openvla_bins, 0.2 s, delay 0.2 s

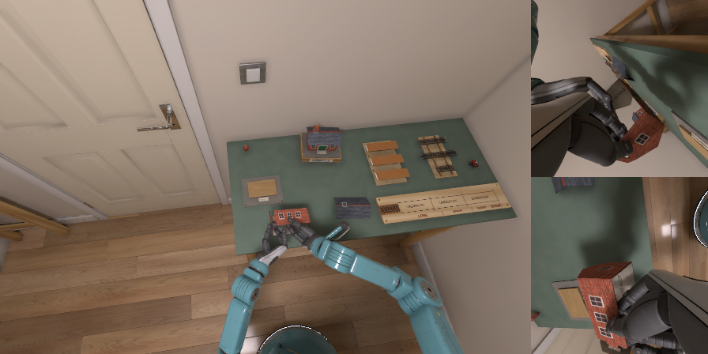R 88 154 918, -68 -60 42, 3 55 84, 0, tips 15 39 125, 21 52 126, 4 51 124. L 23 172 925, -11 -83 54, -99 8 -9, 0, tips 16 -40 124, 22 -52 125, 4 -51 123. Base. Camera 1026, 2 -43 -90

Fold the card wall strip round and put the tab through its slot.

128 128 128 128 128 128 0 128 128 128 128 128 128 128 128 128 128 127 128 128 128 128 0 128 128 128 128 128 128 128 128 128 128 128 128
